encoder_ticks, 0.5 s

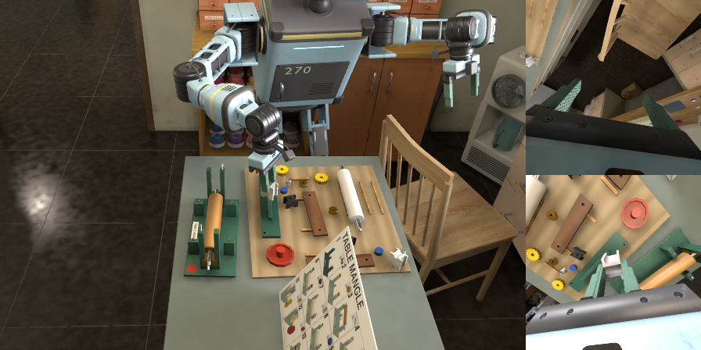R joints 114 38 -84 77 -90 88 -11, 616 -244 178, 9 10 -99, 76 -65 0, 27. L joints 132 73 -81 121 -92 103 -109, 443 385 311, 31 15 -94, -42 91 1, 110. Torso joints 423. Base. Camera 1658 -474 1128, -74 15 -65, 17 98 4
3348,2479,1091,2919,1021,3044,1922,27,3549,2878,1128,3428,998,3225,808,110,423,0,0,2048

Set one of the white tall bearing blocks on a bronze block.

3418,2677,1122,3054,1114,3153,1630,0,3552,2877,1130,3427,999,3228,808,110,422,0,0,2048
